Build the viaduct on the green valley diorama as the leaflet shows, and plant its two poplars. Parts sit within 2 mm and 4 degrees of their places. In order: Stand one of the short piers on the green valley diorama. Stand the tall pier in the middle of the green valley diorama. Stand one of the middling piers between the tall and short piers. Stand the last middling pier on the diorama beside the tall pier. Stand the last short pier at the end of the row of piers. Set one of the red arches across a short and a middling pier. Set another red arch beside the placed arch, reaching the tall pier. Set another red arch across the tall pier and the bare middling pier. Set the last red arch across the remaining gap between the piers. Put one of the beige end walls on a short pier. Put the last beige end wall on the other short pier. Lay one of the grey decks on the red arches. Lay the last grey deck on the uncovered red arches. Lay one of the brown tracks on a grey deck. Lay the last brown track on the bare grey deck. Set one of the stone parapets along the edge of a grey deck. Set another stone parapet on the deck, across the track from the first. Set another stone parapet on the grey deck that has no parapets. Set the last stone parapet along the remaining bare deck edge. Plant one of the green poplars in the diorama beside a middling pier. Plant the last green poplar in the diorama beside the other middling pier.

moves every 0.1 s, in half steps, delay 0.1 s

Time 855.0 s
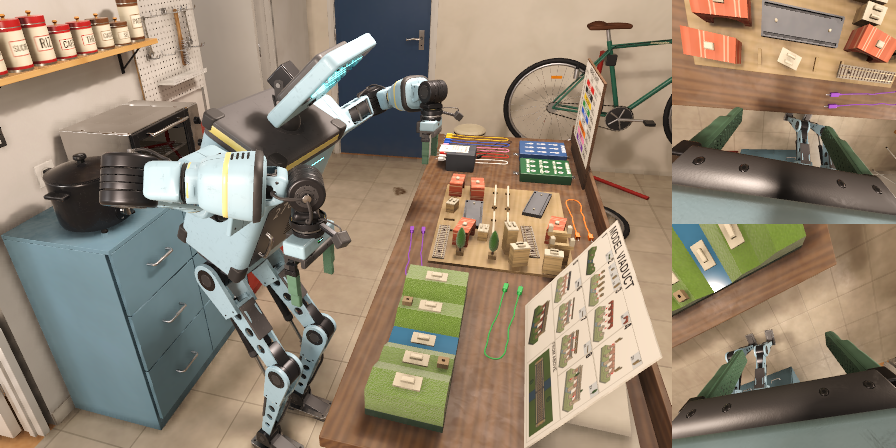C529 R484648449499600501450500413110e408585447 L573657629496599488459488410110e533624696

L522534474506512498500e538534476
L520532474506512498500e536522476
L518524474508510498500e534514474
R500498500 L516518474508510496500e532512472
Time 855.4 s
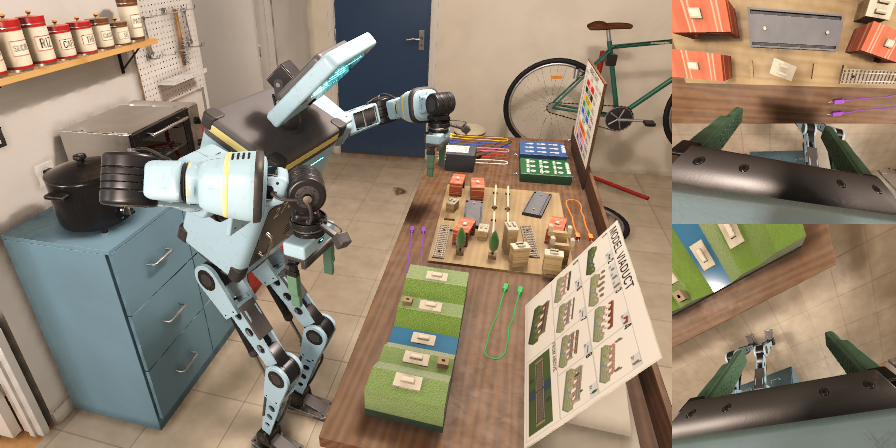C529 R484649450499600501450500413110e408585447 L578663624497600494451493413110e540629690

L514514476508510496500e526508478
L512514482506508496500e522504478
L510508486506506498500e516502486
L508506490504504498500
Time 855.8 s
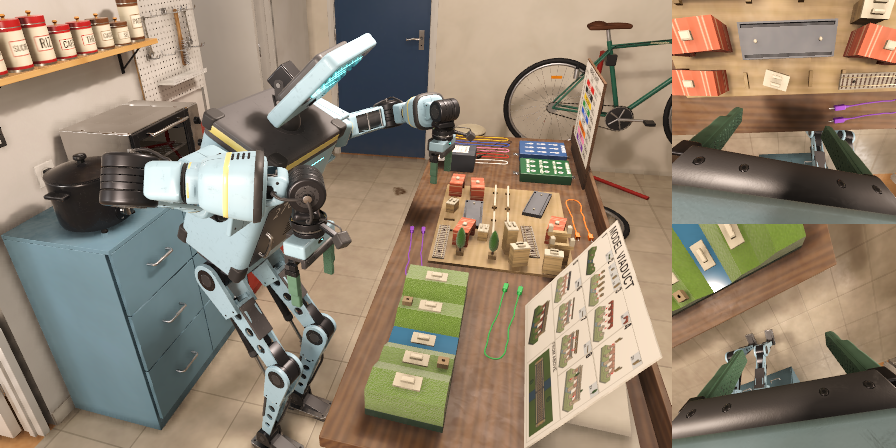C529 R484648449499600501450500413110e408585447 L580666619499600499446498416110e545631686

L504504492502502498500
hold
hold
L502502500500502500460
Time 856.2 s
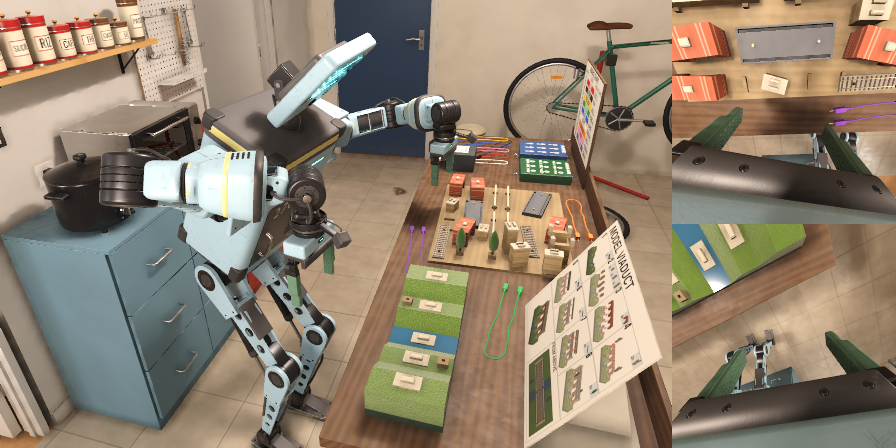C529 R484648449499600501450500413110e408585447 L581667618500600500445500417110e546631685

L510508502500502500460
L522518502500502500462
L536534504500502500500
L546548506502504500500
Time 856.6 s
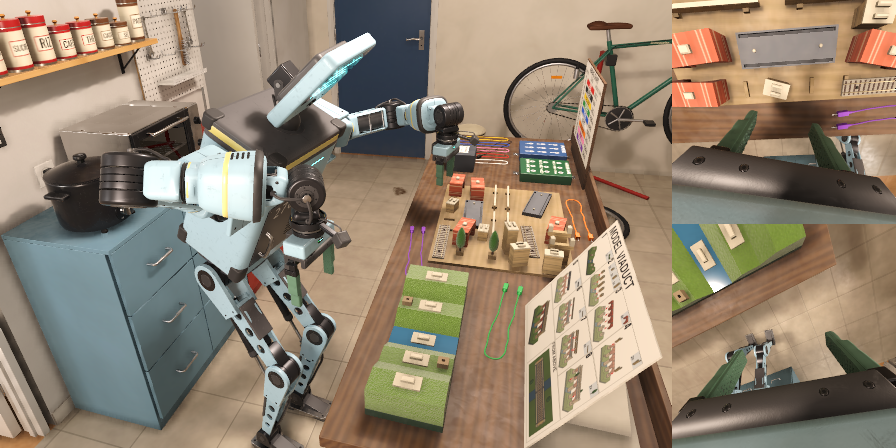C529 R484648449499600501450500413110e408585447 L586671619500600500444500417063e547632684

L538546504
L522534502
L508522500
L500512500
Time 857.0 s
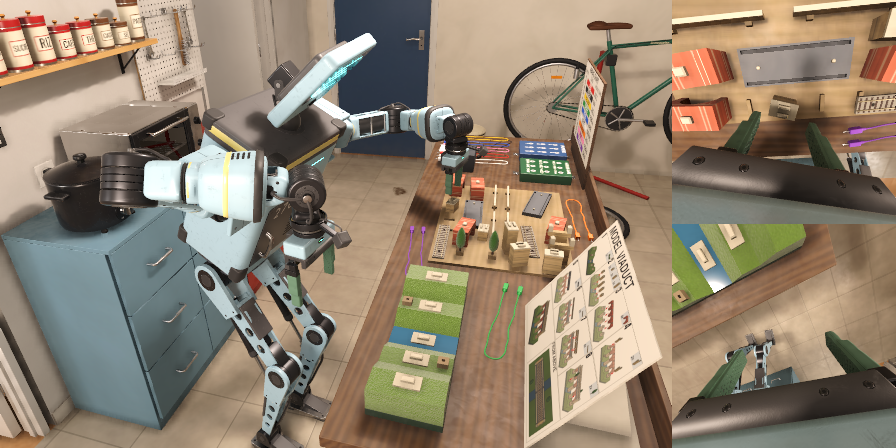C529 R484648449499600501450500413110e408585447 L591678619500600501443500418063e548635682

L500504500
hold
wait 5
L500508500
L500518500
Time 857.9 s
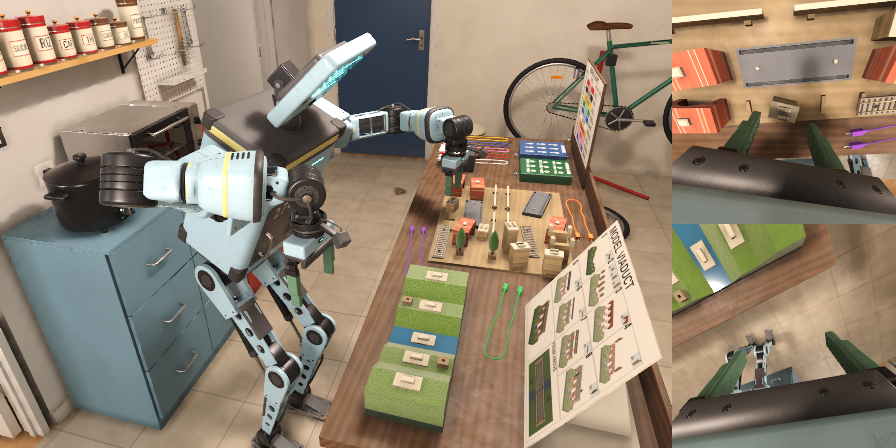C529 R484648449499600501450500413110e408585447 L591679619500600500443500418063e548635682

L502536500498502500500
L502548500
L502550502
L502542500500502500500
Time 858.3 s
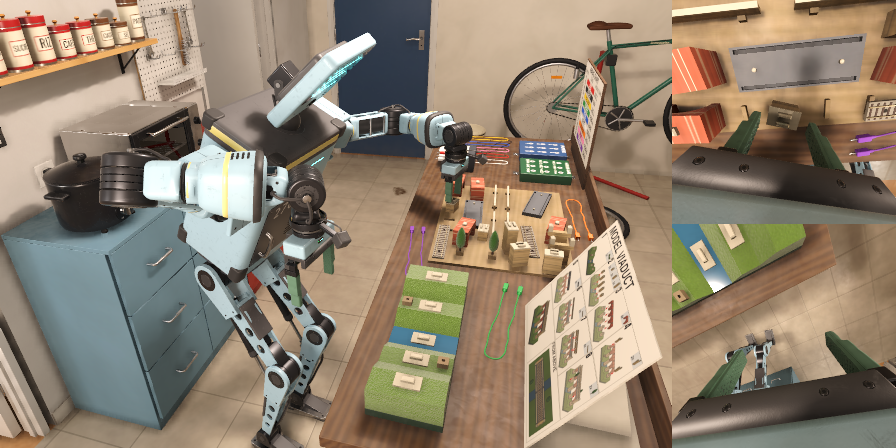C529 R484648449499600501450500413110e408585447 L591687619500600500442500419063e547637683

L500528500
L500516500
L500508500
hold
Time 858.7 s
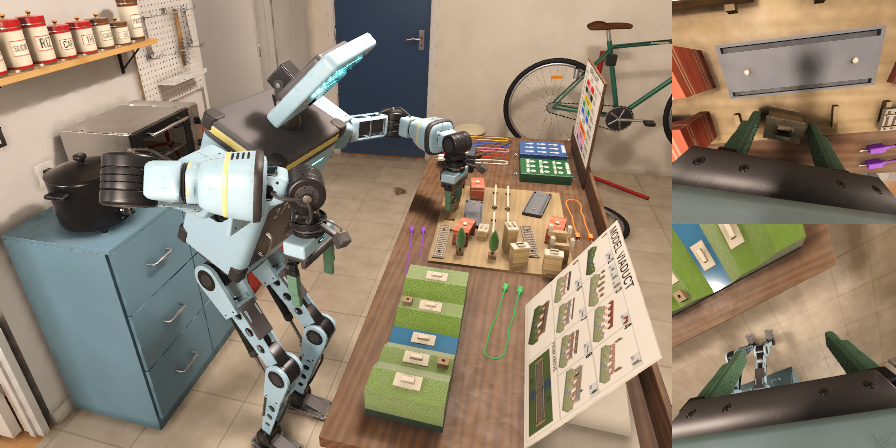C529 R484648449499600501450500413110e408585447 L591693619500600500441500419063e547638683

hold
L500500500500500500460
L500498500500500500460
L500500500500500500460
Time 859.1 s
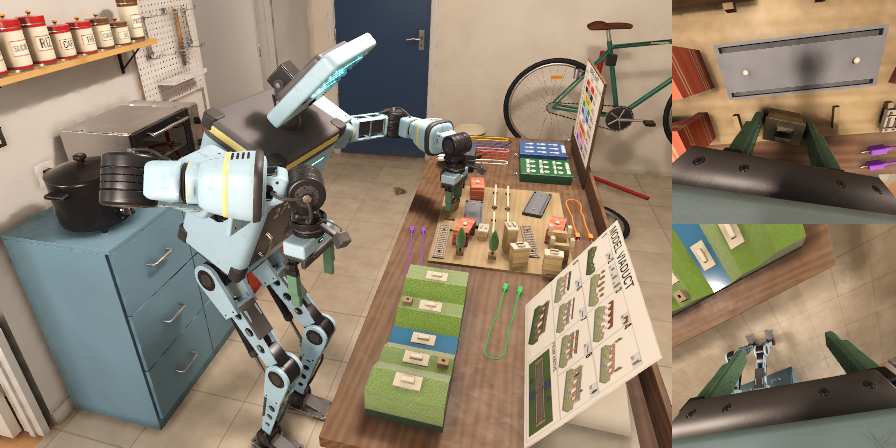C529 R484648449499600501450500413110e408585447 L591693619500600500441500419046e547638683

L500500500500500500490
L500500500500500500490
L500500500500500500490
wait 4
L498486498
L496472492
